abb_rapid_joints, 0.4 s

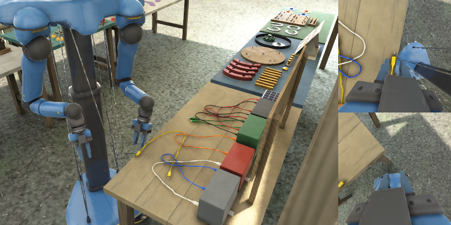R joints -28 -31 139 -11 -87 27, 309 -142 117, 40 0 -91, 0 -100 0, 30. L joints 0 -30 131 20 -88 -57, 298 138 75, 22 -34 -91, -86 -52 -1, 30. Torso joints 773. Base. Camera 1360 -331 1079, -70 43 -57, 50 87 4
T_ROB_R: MoveAbsJ [-28.1,-31.1,139.4,-11.1,-87.1,26.6], vmax, fine, tool0;
T_ROB_R: g_MoveTo 30.0;
T_ROB_L: MoveAbsJ [-0.5,-29.9,131.1,19.9,-87.8,-56.9], vmax, fine, tool0;
T_ROB_L: g_MoveTo 30.2;
Set_torso [772.8];
Set_base [0.0,0.0,0.0];

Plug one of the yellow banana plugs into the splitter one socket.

T_ROB_L: MoveAbsJ [-0.4,-29.6,130.1,19.9,-87.4,-56.8], vmax, fine, tool0;
